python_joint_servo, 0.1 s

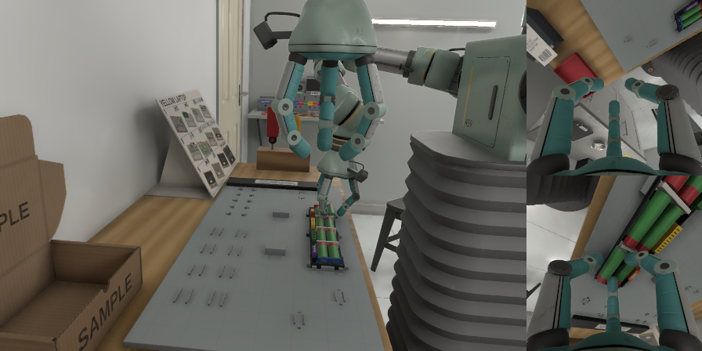R joints 103 23 -124 130 -127 74 -92, 371 -102 36, 10 -1 -99, 99 1 10, 38, tips 0 -27 146, 24 11 146, -25 11 146. L joints 141 61 -126 103 -105 116 -96, 423 388 291, 0 0 -100, -5 -100 0, 37, tips 0 27 147, 22 -13 146, -23 -13 146. Torso joints 388. Base. Camera 450 828 376, 9 -96 -27, -99 -10 3
right.servo_j([1.802, 0.405, -2.170, 2.274, -2.213, 1.286, -1.609])
right.gripper.move(0.038)
right.move_thumb(0.000, -0.027, 0.146)
right.move_index(0.024, 0.011, 0.146)
right.move_middle(-0.025, 0.011, 0.146)
left.servo_j([2.453, 1.063, -2.201, 1.801, -1.837, 2.033, -1.679])
left.gripper.move(0.037)
left.move_thumb(0.000, 0.027, 0.147)
left.move_index(0.022, -0.013, 0.146)
left.move_middle(-0.023, -0.013, 0.146)
torso.move(0.388)
base.move(0.000, 0.000, 0.000)

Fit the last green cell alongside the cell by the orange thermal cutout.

right.servo_j([1.804, 0.409, -2.167, 2.263, -2.196, 1.280, -1.625])
right.gripper.move(0.047)
right.move_index(0.029, 0.017, 0.148)
right.move_middle(-0.029, 0.016, 0.148)
left.servo_j([2.452, 1.062, -2.201, 1.799, -1.837, 2.032, -1.680])
left.gripper.move(0.036)
left.move_thumb(0.000, 0.027, 0.146)
